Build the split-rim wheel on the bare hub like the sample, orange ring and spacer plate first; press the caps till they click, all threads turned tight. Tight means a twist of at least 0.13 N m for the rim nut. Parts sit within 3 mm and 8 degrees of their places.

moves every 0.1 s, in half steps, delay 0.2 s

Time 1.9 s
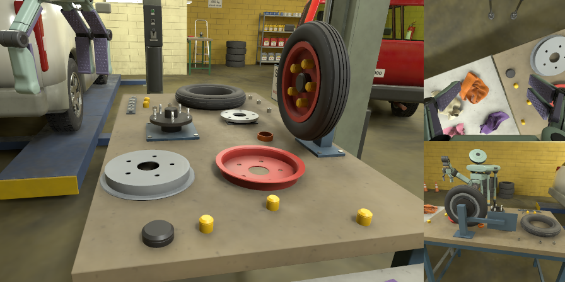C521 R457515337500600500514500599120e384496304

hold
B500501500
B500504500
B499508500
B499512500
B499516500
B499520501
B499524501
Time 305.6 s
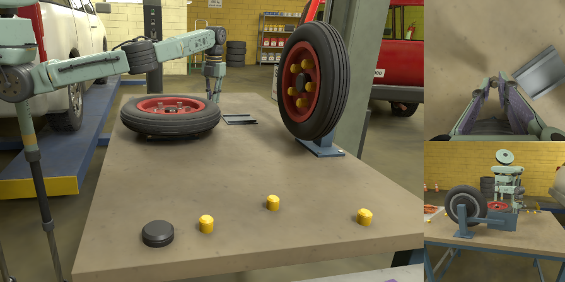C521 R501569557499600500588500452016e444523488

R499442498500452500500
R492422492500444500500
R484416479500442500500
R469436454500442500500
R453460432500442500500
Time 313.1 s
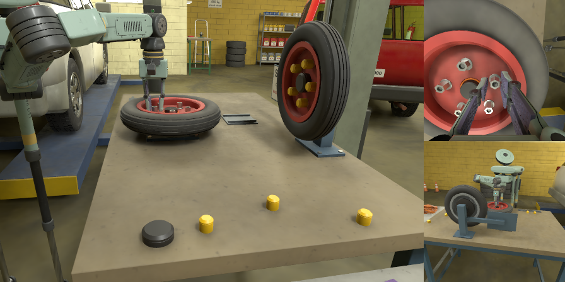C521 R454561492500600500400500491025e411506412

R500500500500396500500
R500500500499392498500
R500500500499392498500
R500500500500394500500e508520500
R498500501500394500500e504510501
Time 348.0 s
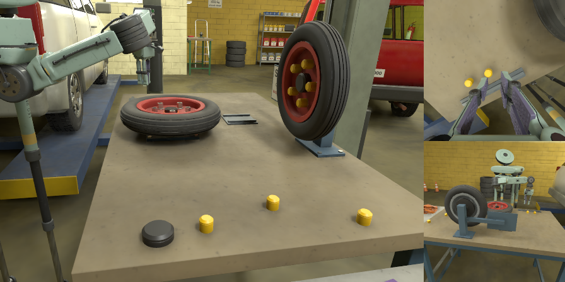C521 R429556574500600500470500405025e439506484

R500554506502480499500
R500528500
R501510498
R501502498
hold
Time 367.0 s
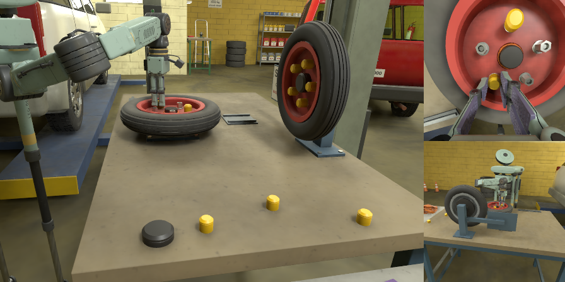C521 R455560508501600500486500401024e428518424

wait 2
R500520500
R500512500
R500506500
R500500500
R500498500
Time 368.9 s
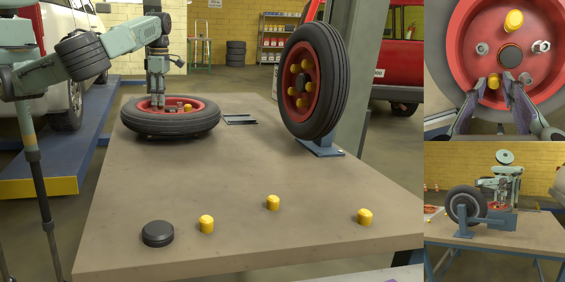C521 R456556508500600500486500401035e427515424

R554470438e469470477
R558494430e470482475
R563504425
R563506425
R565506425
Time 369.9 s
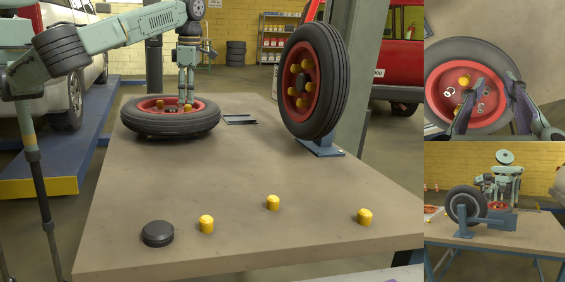C521 R484549474499600501486501401038e419513416

R560520430
R555534435
R538548457
R520552480
R507534494
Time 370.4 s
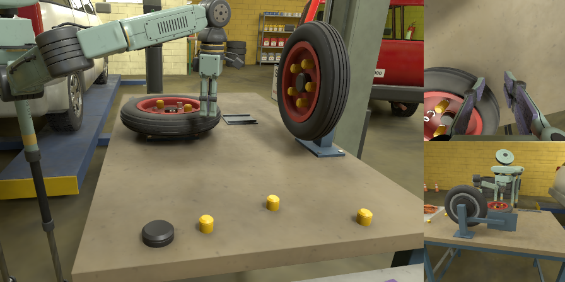C521 R500553455499600501486501401038e421515417

R502512499
hold
hold
B502499500
B508494500
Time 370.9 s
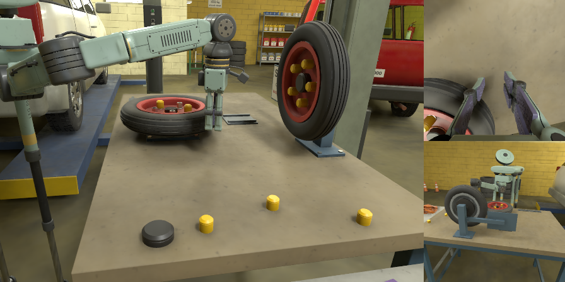C521 R503561452500600500486500401038e422519416

R500500500 B516487500
B524480500
B531475501
B538470501
B544465501
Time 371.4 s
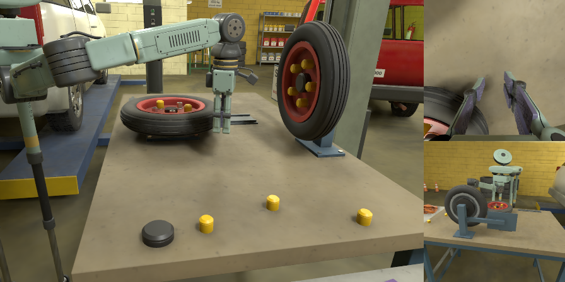C521 R509561445500600500486500401038e427519411

B547462500
B549460500
B549461501
B550461501
B549461501
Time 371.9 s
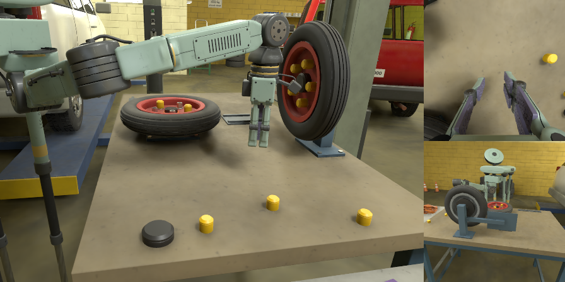C521 R532561422500600500486500401038e448519389

B545464500
B540468500
B533473500
B527478501
B520484501
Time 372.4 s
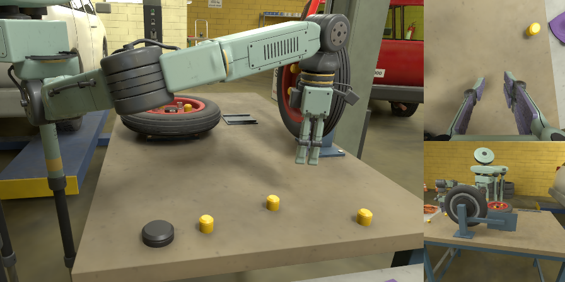C521 R554561400500600500486500401038e471519366

B511491500
hold
hold
hold
hold
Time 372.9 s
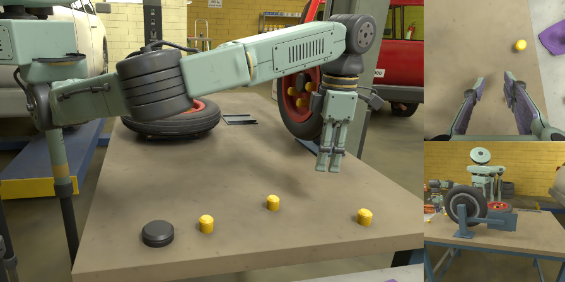C521 R560561394500600500486500401038e480519357

hold
hold
R516508481
R533516460
R542520449
R542520447
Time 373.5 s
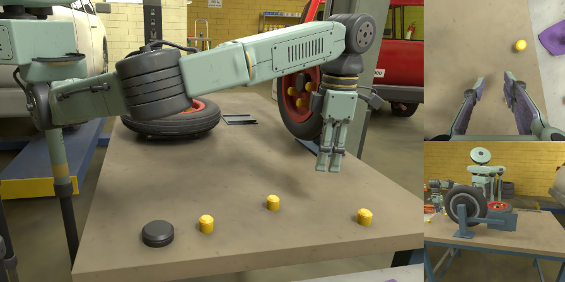C521 R562562391500600500486500401038e481520358

R542520447
R542522449
R535524460
R527522468
R514514482
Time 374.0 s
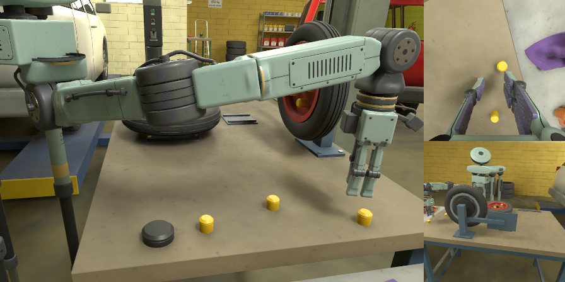C521 R573567378499600501486501401038e485523363

R505508495
R502502499
hold
hold
hold
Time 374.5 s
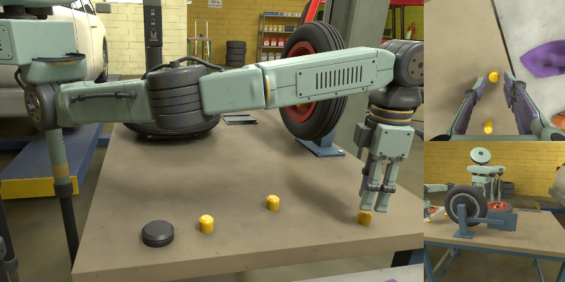C521 R576570374500600500486500401038e488525366

hold
hold
R498498501
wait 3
R499516502
R497530503
R497532503
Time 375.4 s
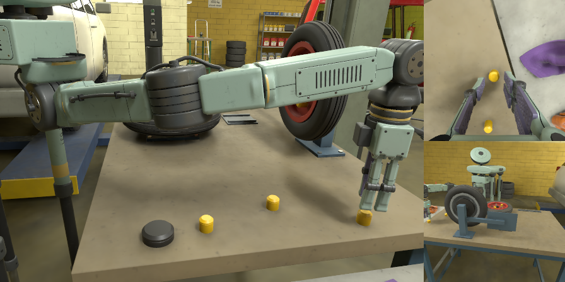C521 R576570374500600500486500401038e487524366

R500524500
R500520500
R500520500
hold
R500504500
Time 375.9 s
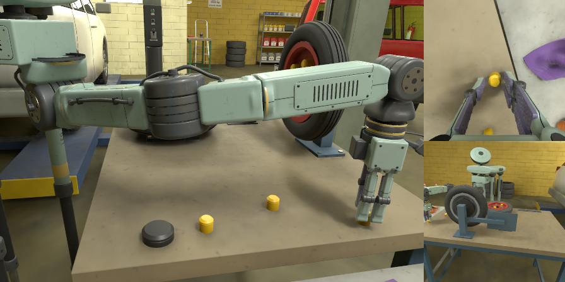C521 R576577374500600500486500401038e487528364

hold
hold
R500500500500500500475
hold
hold
hold
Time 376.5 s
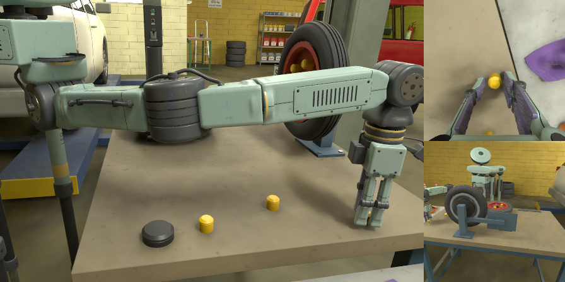C521 R576579374500600500486500401034e487529363

hold
hold
hold
hold
hold
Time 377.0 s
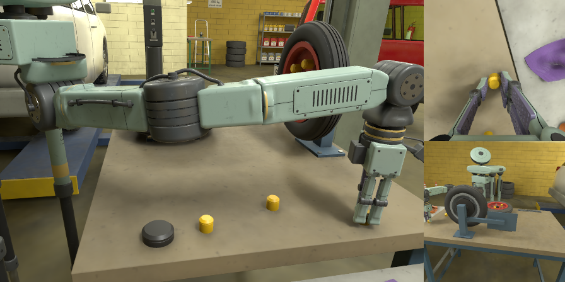C521 R576579374500600500486500401025e487529363

hold
R485484514
R467470532
R448466551500498500500
R435472567500496500500
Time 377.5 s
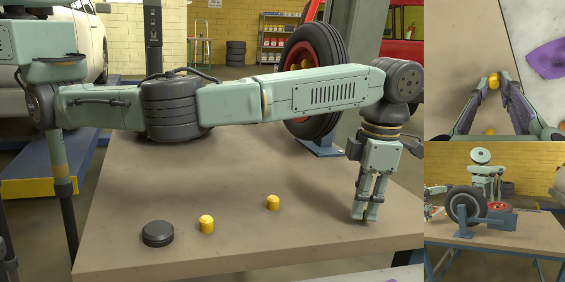C521 R572576378500600500486500401024e484527360

R429476575
R425476576501496502500
R427478576
R427478576503498503500
R427478576503496503500
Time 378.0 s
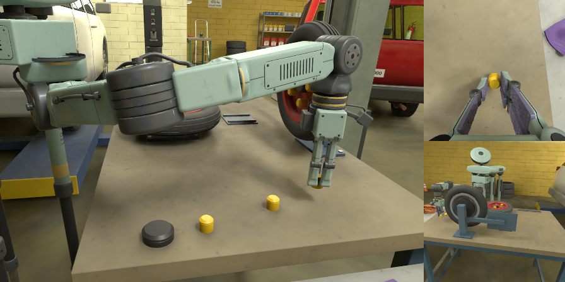C521 R555569395501600499489499401024e477522353

R425476576
R427476576501496502500e496486501
R428476578e499486504
R428478578501498502500e503482510
R426476578501496502500
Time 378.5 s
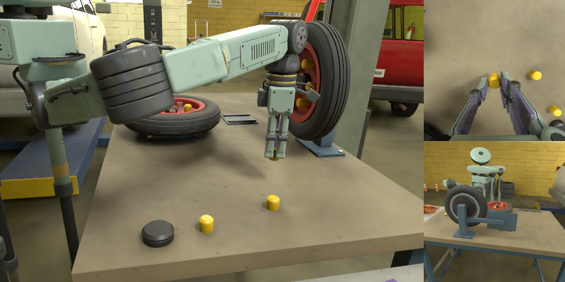C521 R533563418501600500492500400024e473517352

R426476578
R427478576501496502500
R428476578
R426476580502496501500
R427476576
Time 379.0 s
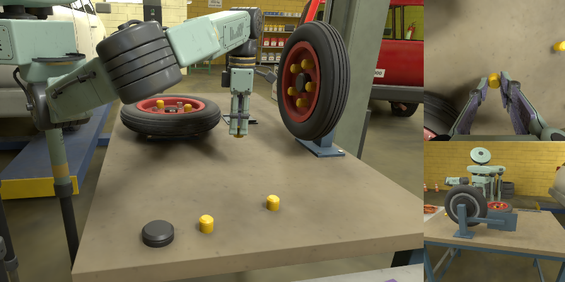C521 R513556439501600499495499400024e476509358

R427476576501498502500
R428476578501496502500e535490553
R428478578e543504559
R425478576502496501500e538496564
R427476576500496500500e541498574
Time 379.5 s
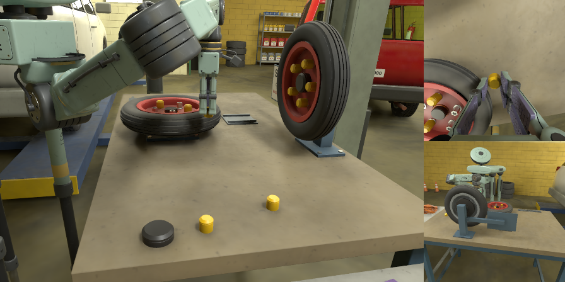C521 R493550459500600500498500400024e483504371

R427476576e536492579
R431484575501498502500e533494584
R432504570502496501500e533508584
R440528562502496499500e524508572
R463542539500496500500e514508546
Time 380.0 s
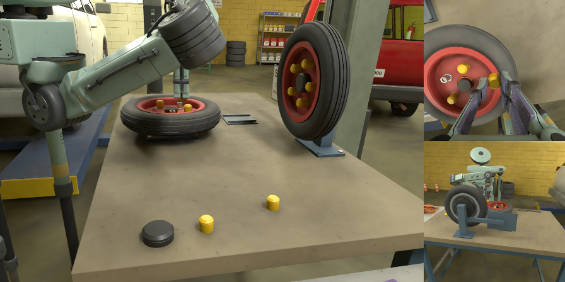C521 R476545478500600499501499400024e491502389

R485540514e510514514
R499526502e508514498
R502512499e503506495
hold
hold
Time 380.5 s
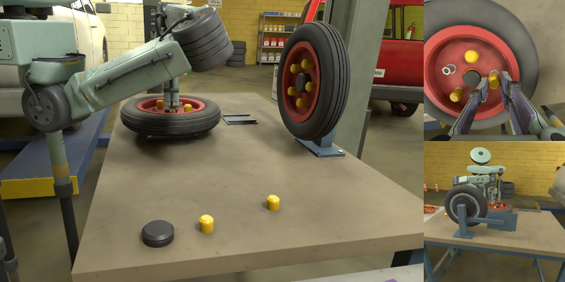C521 R469554485500600500503500400024e495505399

R500500500
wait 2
R500504500
R499508498502500501500
R499512498
R500514500500500500500
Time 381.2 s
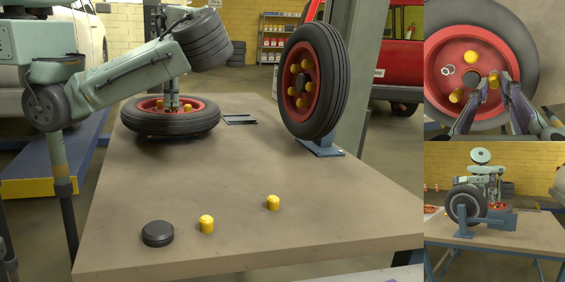C521 R469555485500600500503500400024e495505399

R500518500
R500518500
R500516500
R500512500
R500506500
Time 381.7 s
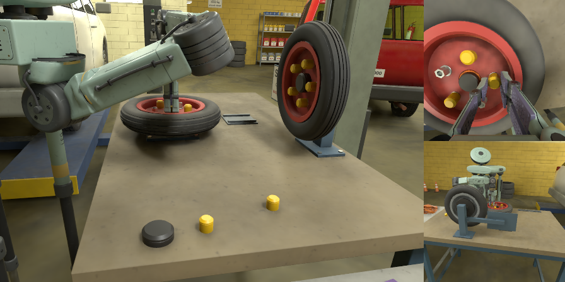C521 R469560485500600500503500400024e496507399

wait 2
R500508500
R500514500
R500518500
R500522500
R500526500
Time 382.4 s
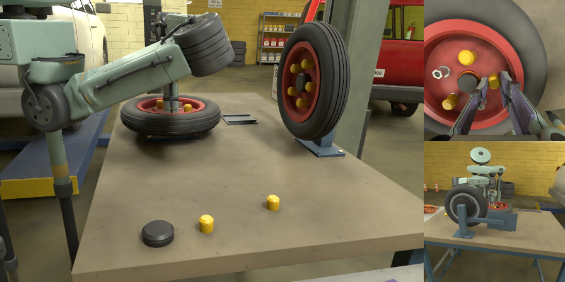C521 R468560485500600500503500400024e496507399

R502528499
R500528500
hold
hold
R500516500
R500510500
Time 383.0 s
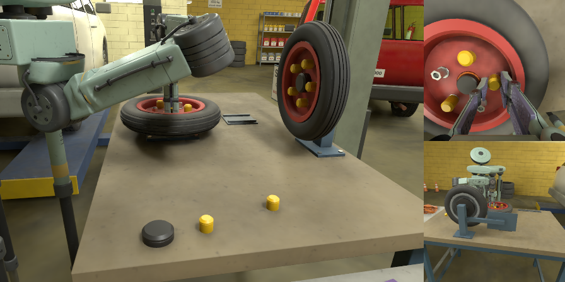C521 R469561485501600501503500400024e496507399

R500504500
R500498500
hold
hold
R498498501500500500510
R498498501500500500509
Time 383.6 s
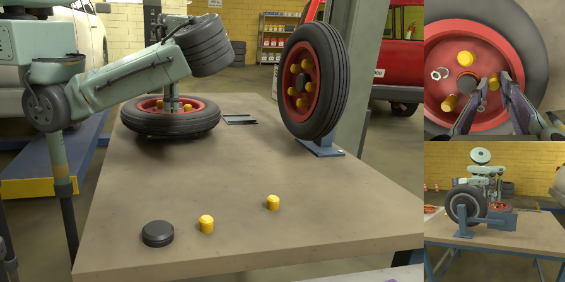C521 R469561485500600500503500400024e496507399

hold
hold
hold
hold
R502474499500500500505
R503444497
